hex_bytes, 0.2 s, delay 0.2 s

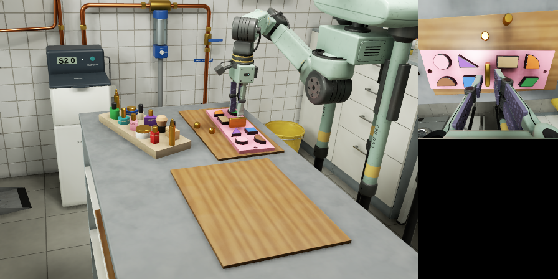R 116 462 1273, 0 100 0, -29 0 96, 23. Base. Camera 545, 2 41 91, 100 -5 0

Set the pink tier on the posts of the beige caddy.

805801892800800800CEE800800800
